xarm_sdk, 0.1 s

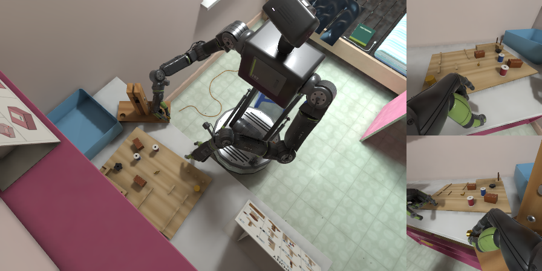R 441 -305 40, -2 70 -71, 100 4 1, 0, tips 15 39 124, 16 53 126, 6 44 65, -10 42 57, -22 42 52. L 488 -90 52, 6 -57 -82, -99 -11 0, 43, tips 15 -7 124, 15 -86 125, 7 -43 74, -10 -40 66, -21 -39 59. Base. Camera 742 208 1261, -27 -24 -93, -67 74 1
right.set_servo_cartesian([440.8, -305.2, 40.0, 178.9, -44.5, 92.8])
right.set_gripper_position(0)
right.move_thumb(14.6, 39.4, 124.2)
right.move_index(16.3, 53.0, 125.8)
right.move_middle(6.3, 44.2, 64.8)
right.move_ring(-10.1, 42.3, 57.4)
right.move_little(-21.9, 41.5, 52.0)
left.set_servo_cartesian([488.2, -89.8, 51.9, 179.9, -35.3, -83.7])
left.set_gripper_position(376)
left.move_thumb(15.1, -7.2, 124.4)
left.move_index(15.2, -86.2, 125.4)
left.move_middle(6.7, -43.1, 73.8)
left.move_ring(-10.3, -40.2, 66.1)
left.move_little(-21.2, -39.3, 59.3)
base.move(0.0, 0.0, 0.0)

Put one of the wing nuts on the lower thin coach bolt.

right.set_servo_cartesian([433.1, -295.5, 53.5, 178.9, -44.7, 92.9])
right.move_thumb(14.8, 44.2, 122.6)
right.move_index(17.4, 44.3, 122.7)
right.move_middle(6.3, 44.2, 65.4)
right.move_ring(-10.3, 42.4, 58.0)
right.move_little(-21.6, 41.6, 52.1)
left.set_servo_cartesian([488.2, -89.5, 51.6, 179.9, -35.3, -83.7])
left.set_gripper_position(375)
left.move_thumb(15.0, -7.2, 124.4)
left.move_index(15.4, -86.0, 125.3)
left.move_middle(6.6, -43.1, 73.6)
left.move_ring(-10.3, -40.2, 66.2)
left.move_little(-21.6, -39.4, 58.5)
base.move(0.0, 0.2, 0.0)
